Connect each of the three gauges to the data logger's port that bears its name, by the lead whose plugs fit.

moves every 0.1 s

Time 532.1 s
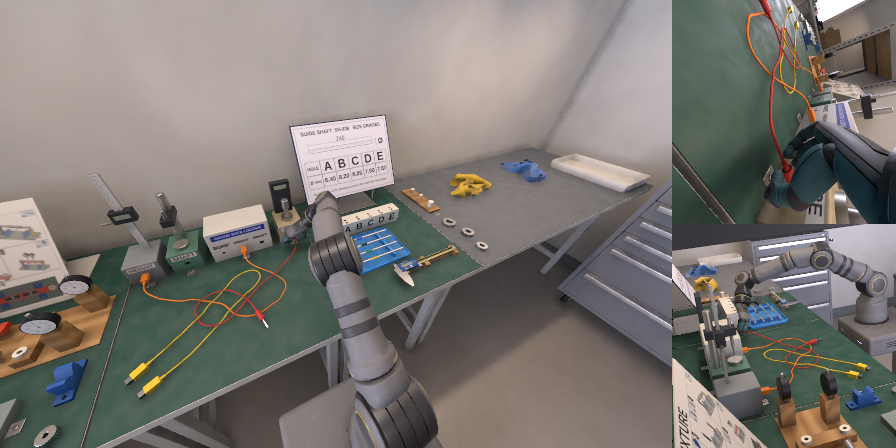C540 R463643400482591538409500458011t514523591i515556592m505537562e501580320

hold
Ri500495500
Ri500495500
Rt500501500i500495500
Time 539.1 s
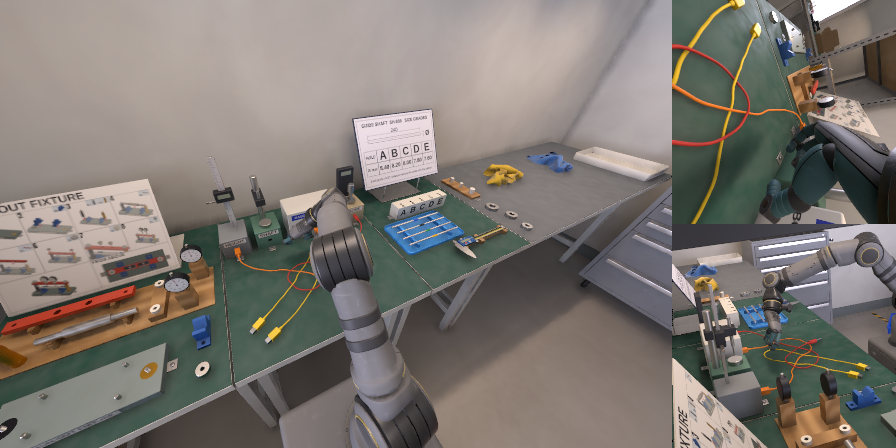C540 R468633388482591538409500458026t513512591i513567592m505537562e503568309

hold
hold
R505498495500509500500
R510496490500519500500
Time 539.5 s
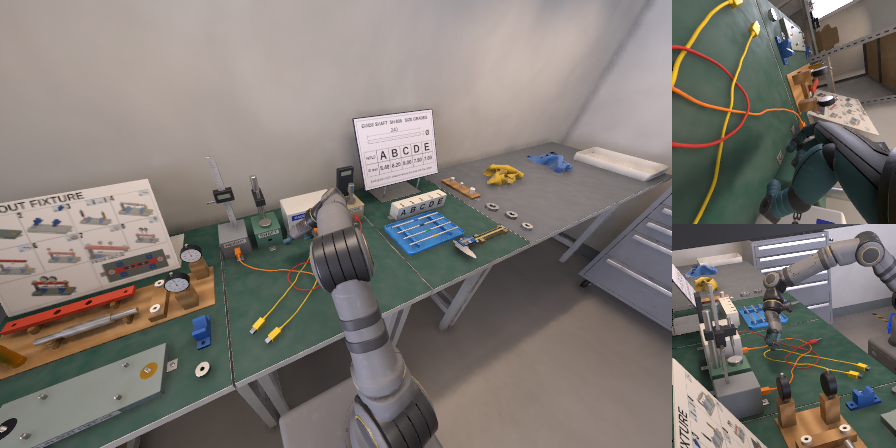C540 R468633388483591539409500459026t513512591i513567592m505537562e504567308

R515493484500529500500
R518492482500534500500
R519492482500536500500
R520492482500537500500
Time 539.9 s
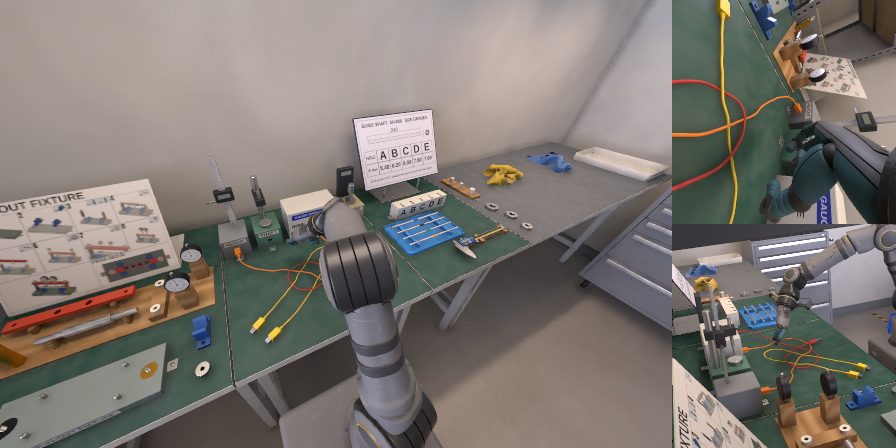C540 R475630382500590543400500500027t513512591i513567592m505537562e508558295

R519492482499537500500
R520492482499537499500
R517493484499533499500
R515494486500530500500
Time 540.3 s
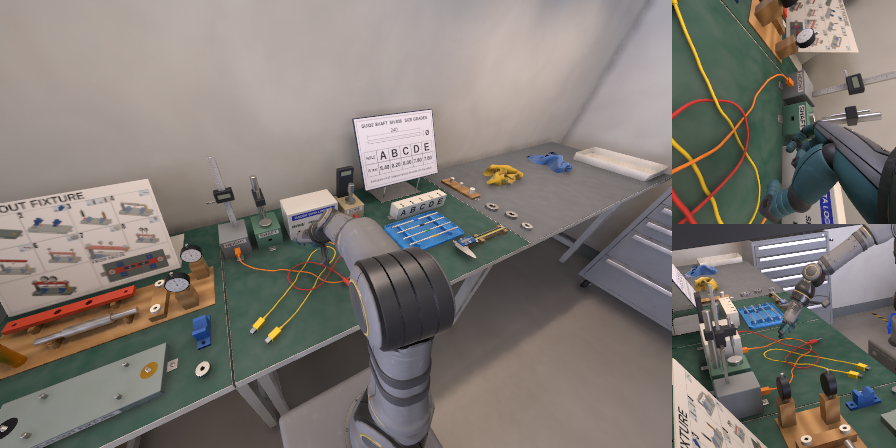C540 R482628376517591538408501540027t513512591i513567592m505537562e517552282

R514495488500527500500
R513495490500526500500
R513495490500526500500
R513496491500527500500
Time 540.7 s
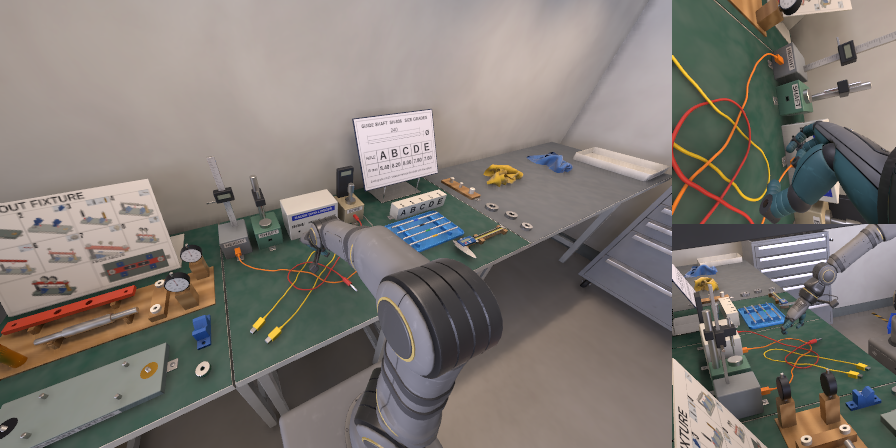C540 R487627371528591531424501565027t513512591i513567592m505537562e524551277

R515497490501531500500
R517499490501534500500
R519501490501537499500
R519502491501538499500
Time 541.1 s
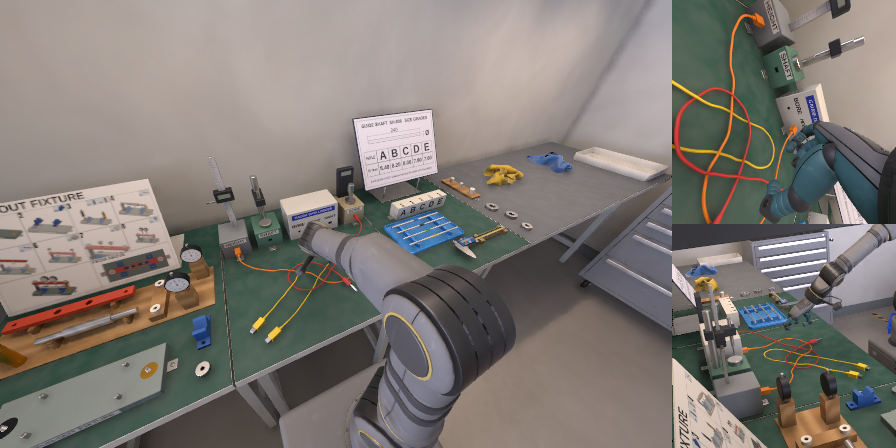C540 R493627367538591519455501589027t513512591i513567592m505537562e525551275

R518504492501538500500
R517506492501538500500
R517508492500538500500
R517509492500537500500
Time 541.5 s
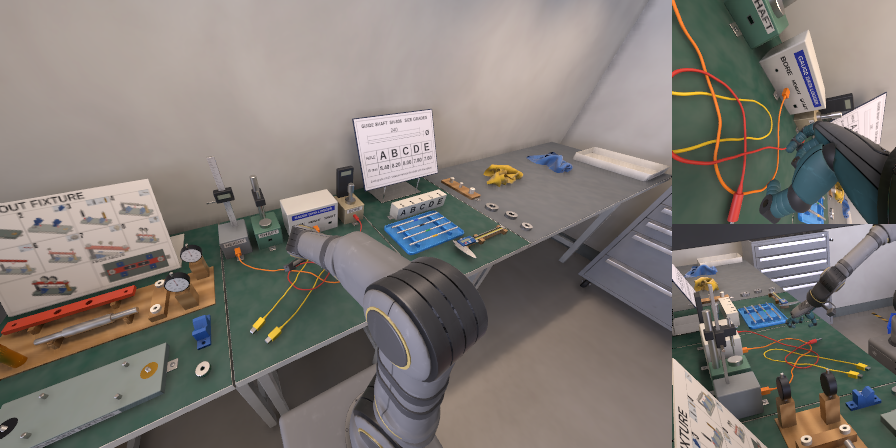C540 R499629364542591501497500600027t513512591i513567592m505537562e521551277

R517509492500537500500
R518509492500537500500
R518509492500537500500
R518509492500537500500
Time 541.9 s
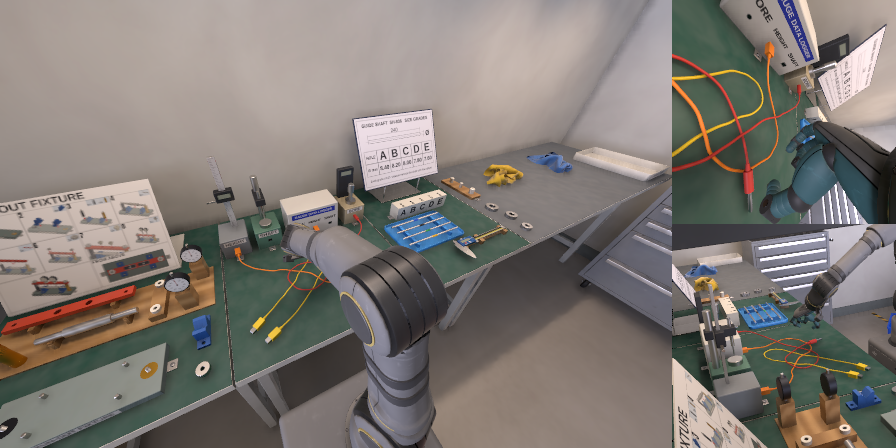C540 R504632360538591484539500592027t513512591i513567592m505537562e515552282

R518511492500537500500
R517515493499534500500
R514522495499526500500
R509526497499517500500
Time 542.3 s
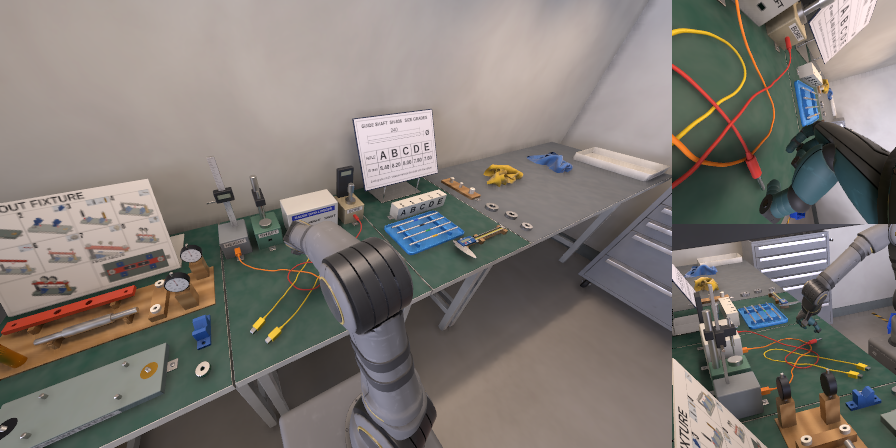C540 R509637357530591470570500571027t513512591i513567592m505537562e509555288

R504520498
hold
hold
hold
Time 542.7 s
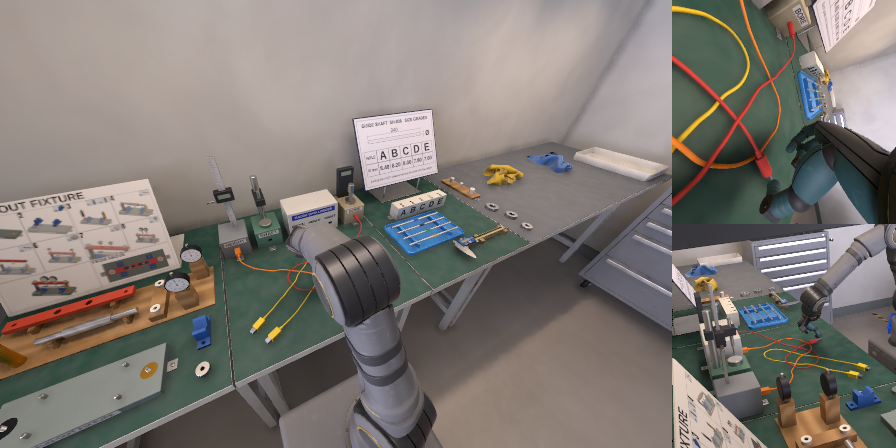C540 R510641357528591469573501568027t513512591i513567592m505537562e507557291

R501509500500501500500t500501500i500499500e500502505
R501519499t500505500i500495500
R501525498
R501523499501501500500t501504500i501495500
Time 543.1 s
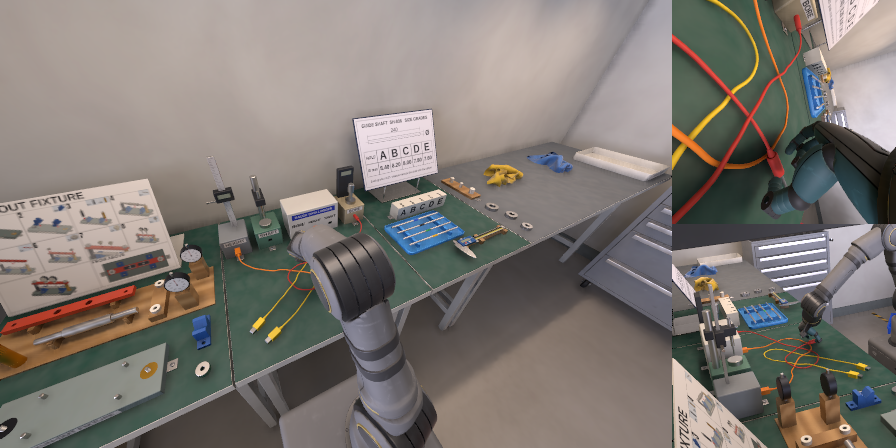C540 R510647356528591468574500567021t513516591i514563592m505537562e506558293

R501515500i501495500
Ri501495500
R500502500500500500500t499497500i500495500
Rt499496500i500495500
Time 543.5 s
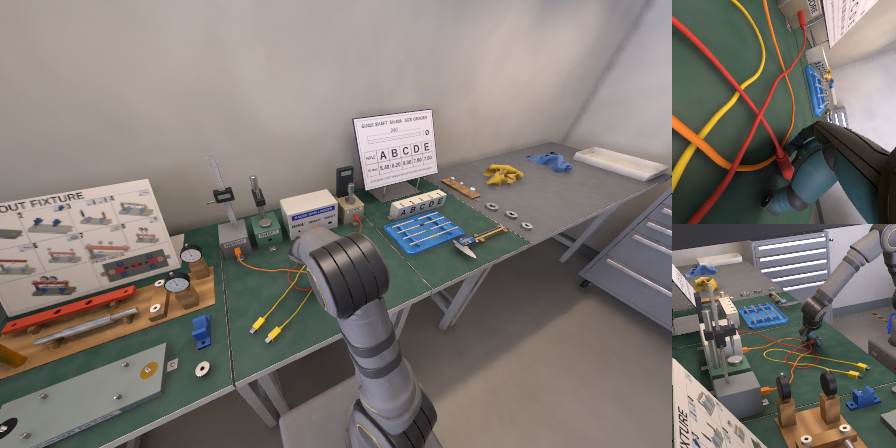C540 R510650357528591469575500567018t513516591i514557591m505537562e505559295

Ri500495500
Ri501495500
Ri500495500
Ri500495500
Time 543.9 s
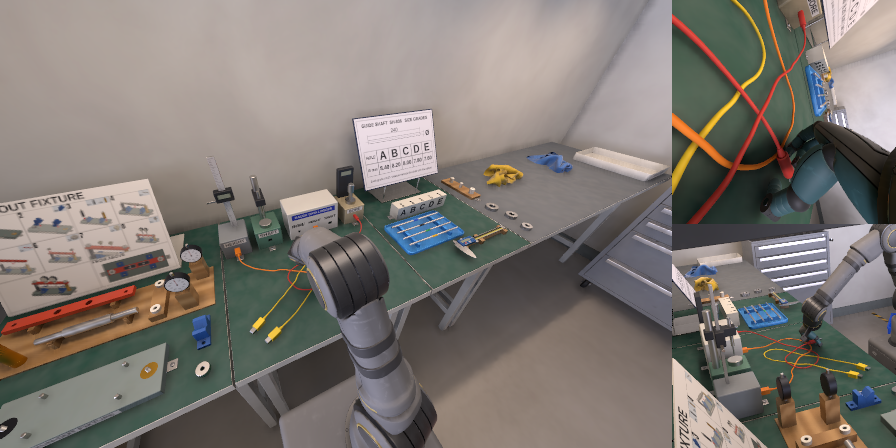C540 R510650356528591469575500567018t513514591i515553591m505537562e505559295

R500500500i500496501
Ri500496501
Ri500495501
Ri500495500
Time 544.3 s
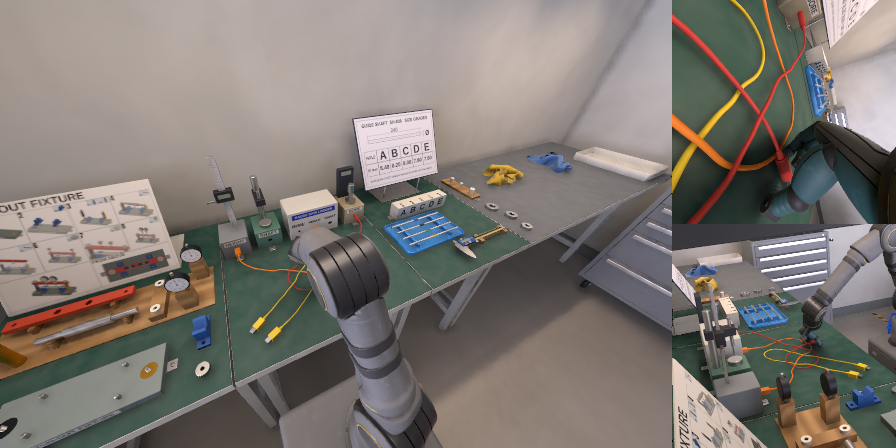C540 R510650357528591469575500567016t513514591i515548592m505537562e505558295

Ri501495500
R500499500i501495500
R500488500t500503500i500498499
R500476500t501506499i501496497m500500498
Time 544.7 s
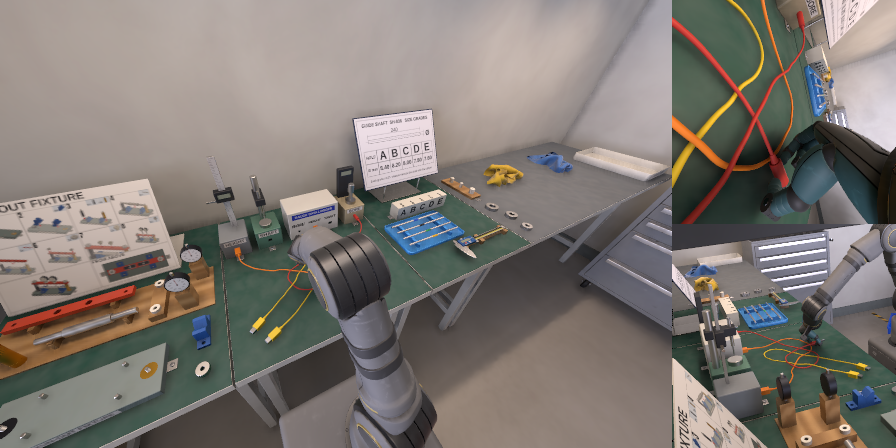C540 R510648356528591469575500567013t513515591i516544591m505537562e505558294

R500464501500499500500t501510498i501494496m500500497
R498460502500496500500t501509498i501494497
R493463506500486500500t501503500i500500502m500500502
R488471510499476500500t501504501
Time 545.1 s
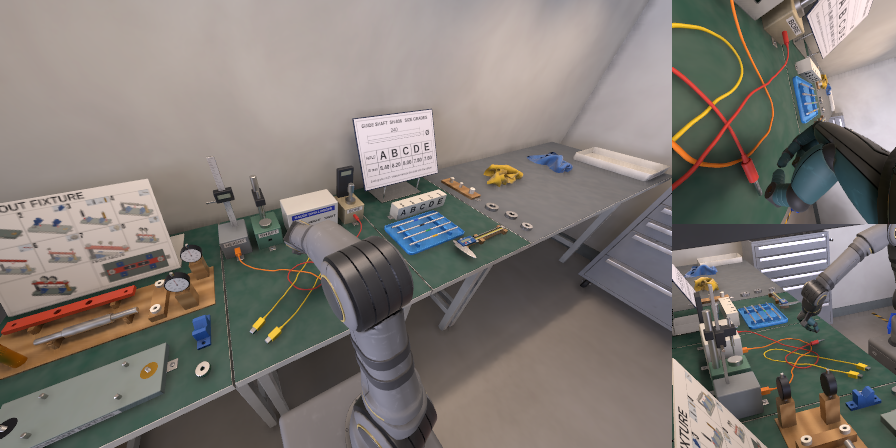C540 R509635357530591472569500573002t514523589i517540590m505536560e510555289

R485482514499468499500t501503502
R484491516500465499500t500504501
R483496516500463500500t500504500
R483498515500463500500t500506499
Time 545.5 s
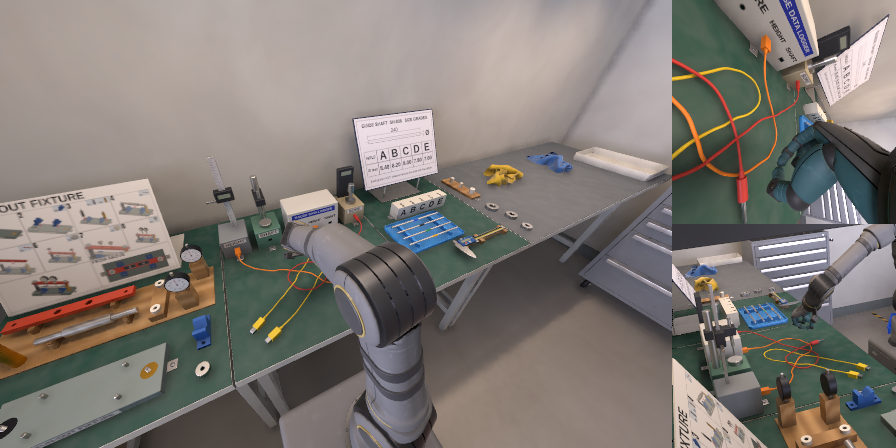C540 R504632362539590483539500592000t514527591i517542591m505537562e514553284

R483499515500463500500t500506500
R484499515500464500500t500506500
R484500515500464501500t500505500
R485499515500463501500t500505500
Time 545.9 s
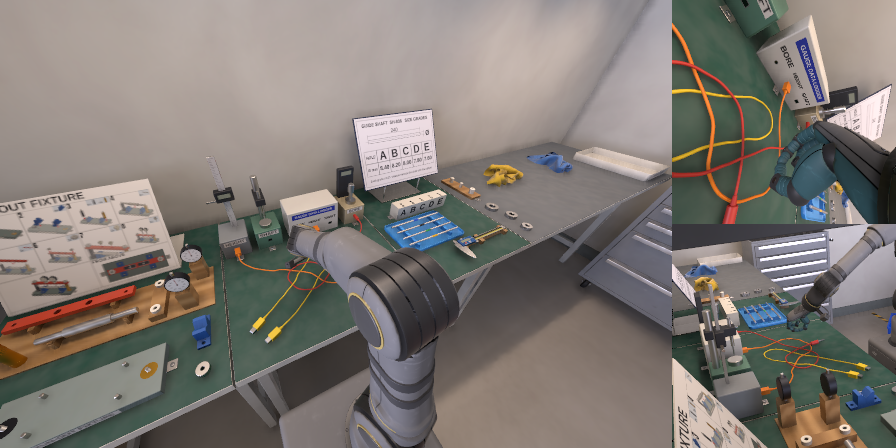C540 R498632368542590503492500600000t514533591i516543592m505537562e517552281

R485499515500463501500t500502498i500498498
R485499515500463500500t501502498i500497498m500500498
R485500515500464500500m500500497
R485500515500464500500
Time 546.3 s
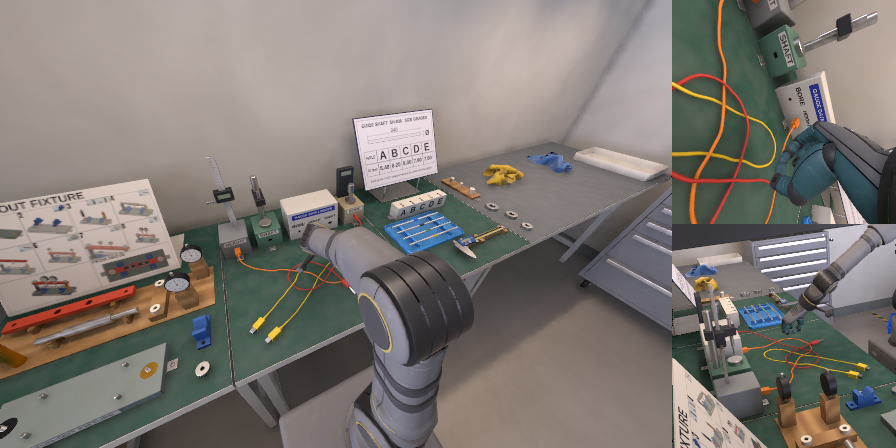C540 R493631373538591518456500590000t515533590i516542591m505537561e520552280

R487499514500467500500m500500497
R489498514500470500500
R490498513500473500500
R490500513500473500500t500502499m500500499
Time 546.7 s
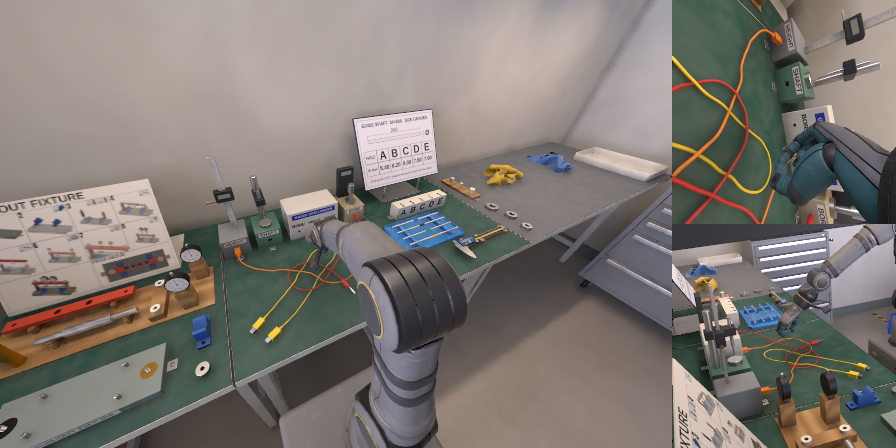C540 R489631379529591531425501566000t515533590i516542591m505537558e520552282

R488499513500471500500i500498499
R487499514500468501500e506505522
R485498515501466501500e508507527
R485498516501464502500e508509532
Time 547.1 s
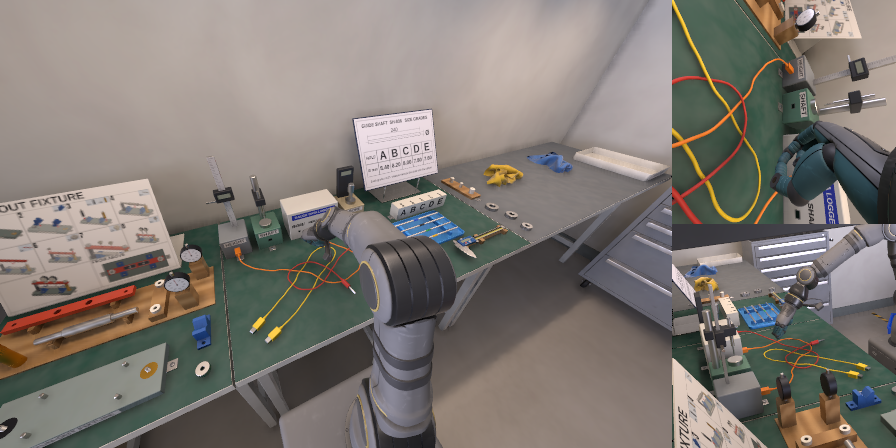C540 R484631383516591539406501535000t514533590i516542591m505537557e521553289

R485498517501463501500i501499499
R486499517500462501500t501501499
R486499518500463500500
R486502518500463500500t500501499
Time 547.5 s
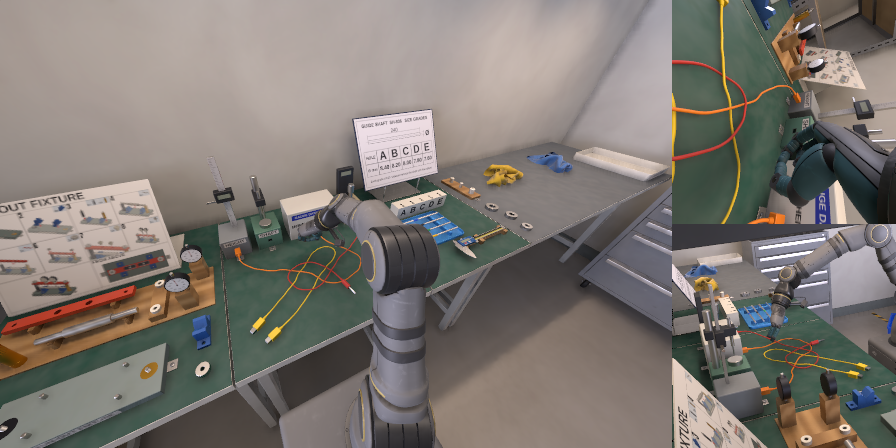C540 R479631388499591542400500498000t515533590i517542591m505537557e522558301

R485505520500463500500
R487514519500469500500
R489522518500478500500
R492527515500488500500
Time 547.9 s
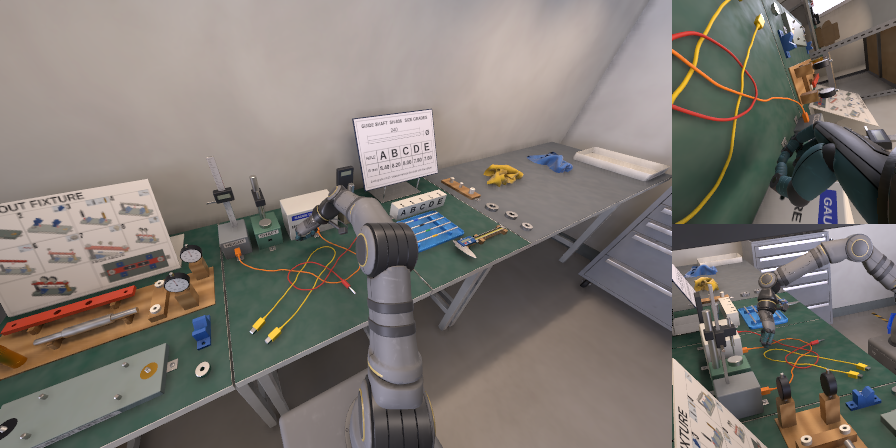C540 R473636395483591539409500459000t514533590i517542591m505537557e522569316

R494528512
R496522509
hold
R499504502i500498499
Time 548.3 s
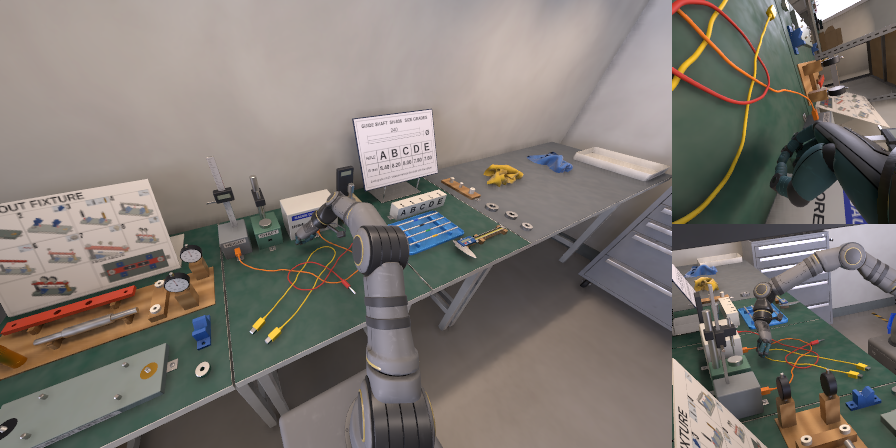C540 R472642398482591538410500457000t514533590i517542591m505537557e521575322

Rt501502499
hold
hold
R503497497500506500500t500499500i499501500
R506494491500514500500t499491502i498511502m500500502
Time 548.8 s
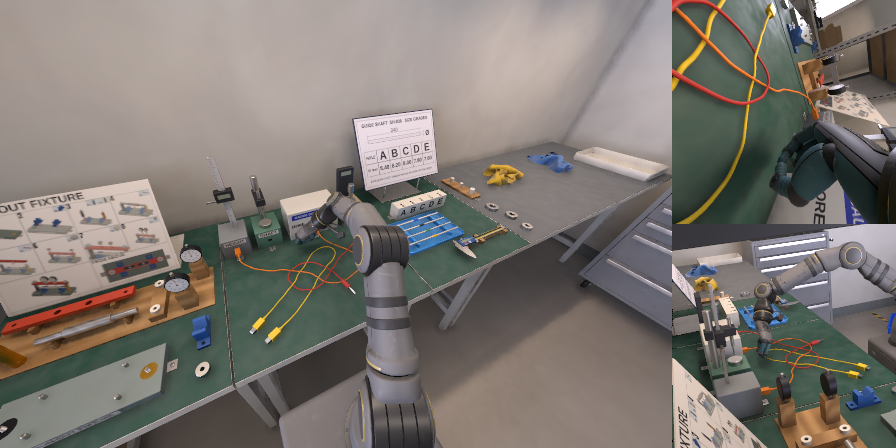C540 R472642397483591539408500460000t515532590i516543591m505537557e521575321

R510489485500523500500t498482501i497522501m500500504
R514487480500529500500t499481501i497523500m500500502
R516485478500533500500t499486500i498515499m500500503
R517485478500535500500t500493499
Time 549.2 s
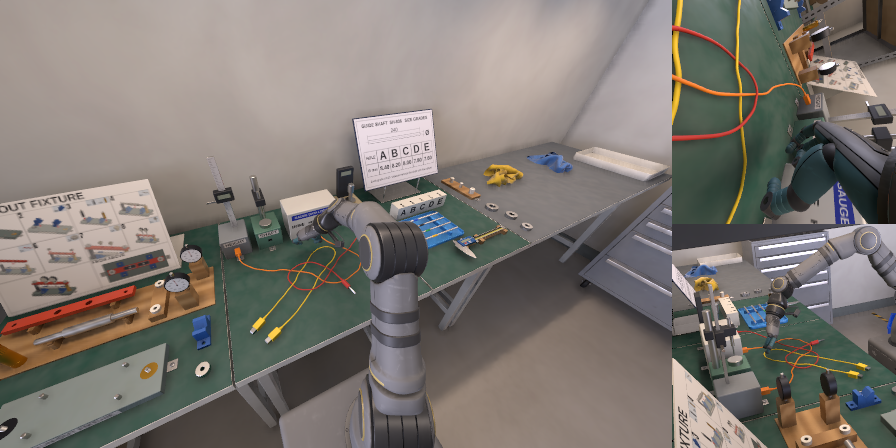C540 R477638391497591542400500492025t513513591i513566592m505537561e523564310

R516485478500536500500
R516485478500536500500
R517485478500536500500
R517485478500535500500
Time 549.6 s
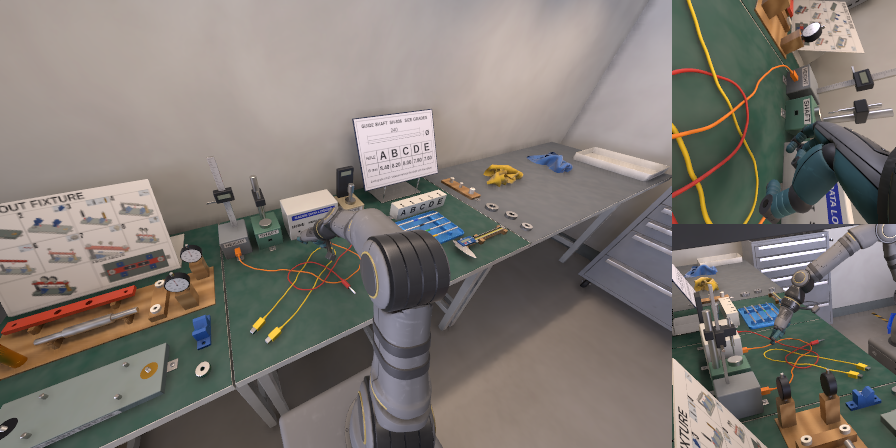C540 R482634385512591541404500529027t513512591i513566592m505537562e521555294

R515485479500534500500
R514486482500531500500
R512487483500529500500
R513490485499529500500
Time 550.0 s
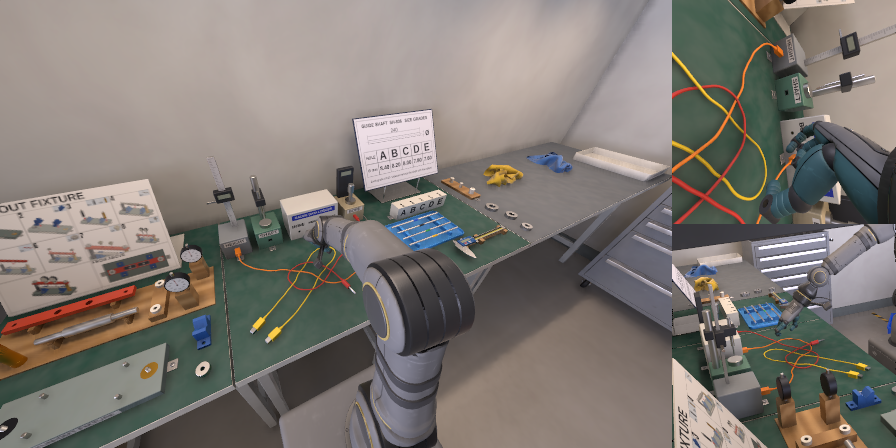C540 R488629377527591532424500564027t513512591i513567592m505537562e521552281

R513492486500530500500
R514494487500532500500
R514496486501534500500
R515498486501535500500
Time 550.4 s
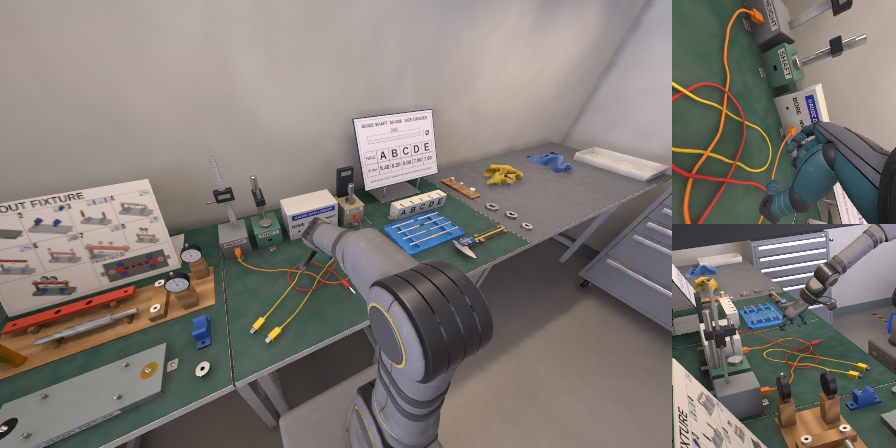C540 R493627371537591520452501588027t513512591i513567592m505537562e522551276

R515501487501536500500
R515503488501536500500
R515505488500537500500
R514507488500536500500
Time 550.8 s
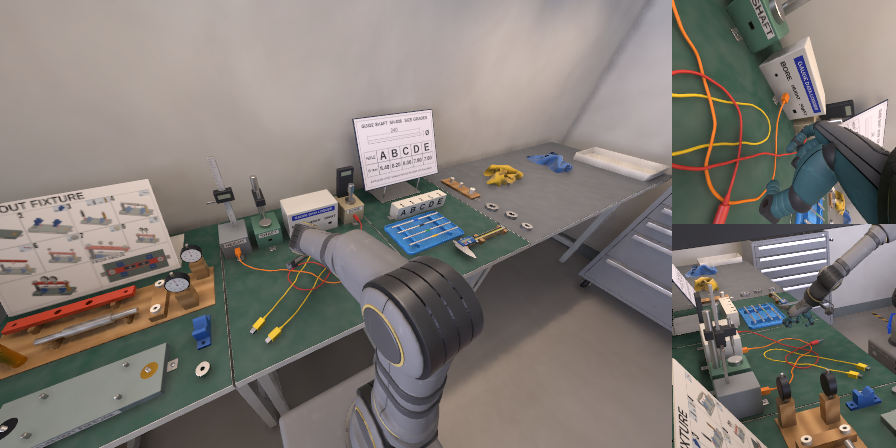C540 R498628366542591504492500600027t513512591i513567592m505537562e521551277

R515508488500536500500
R515508488500536500500
R515508488500536500500
R515509488500536500500
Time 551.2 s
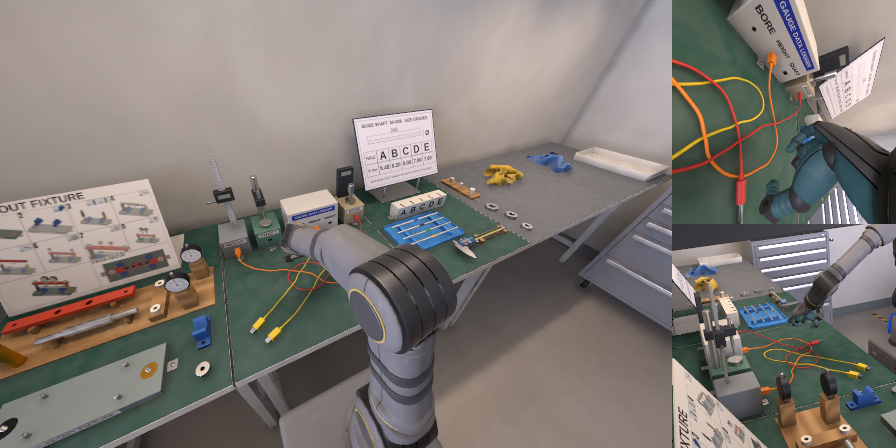C540 R503631362539591486533500594027t513512591i513567592m505537562e518552283

R515509487500536500500
R515510487500535500500
R515512487499535499500
R513518490499530499500
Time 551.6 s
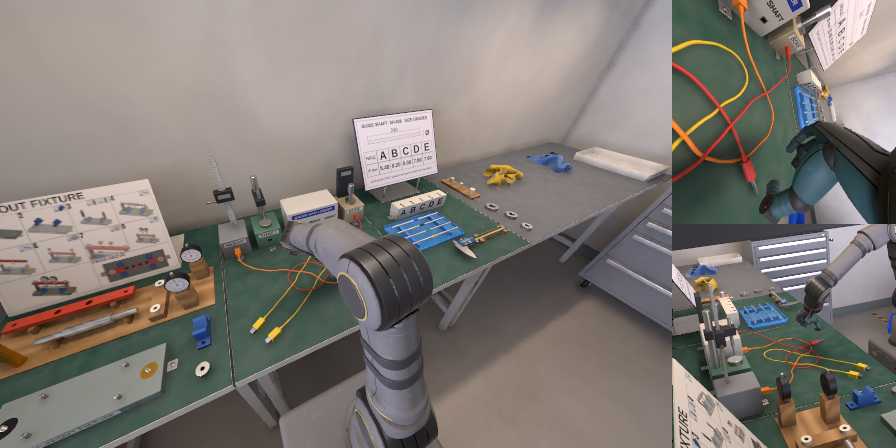C540 R508635356531591471568500573027t513512591i513567592m505537562e515554289

R510525493499521500500
R506523496500511500500
R503515499
R501506500
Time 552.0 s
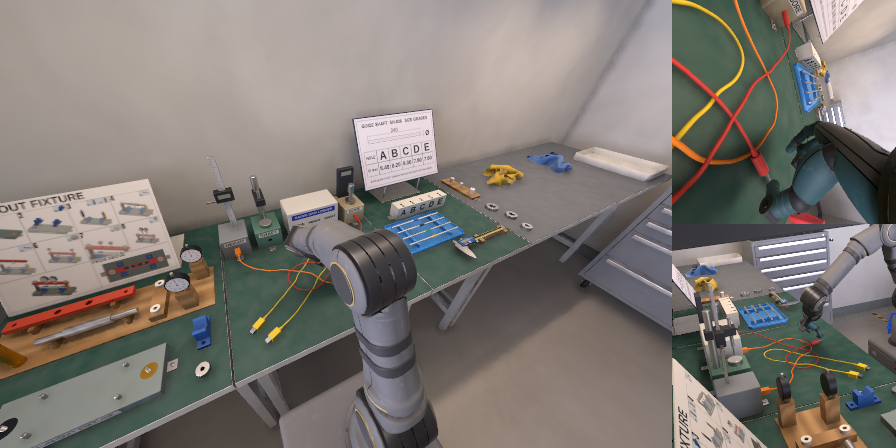C540 R510641355527591467578500563027t513512591i513567592m505537562e512556294

hold
hold
R500501500i500499500
R500509499500501500500t500505500i500495500
R500519498
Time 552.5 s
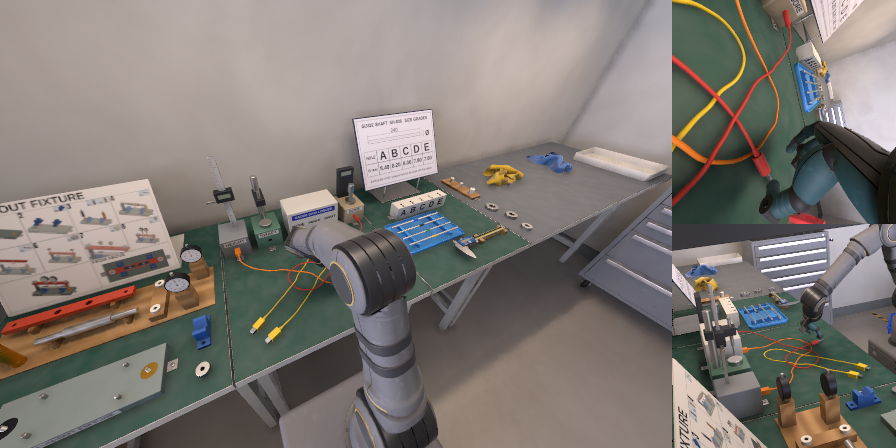C540 R509642355527591467578500563026t513512591i513565592m505537562e512557295

R500524499i500495500
R500523499i501495500
R501515500i501495500
Rt500498500i501495500
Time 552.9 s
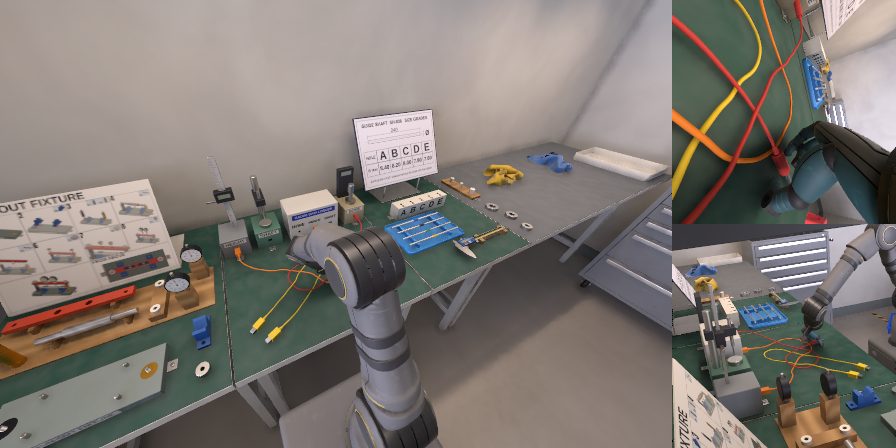C540 R509650354526591467579500562018t513517591i514559592m505537562e510558298

Rt500496500i501495500
Ri501495500
Ri500495500
Ri500495500
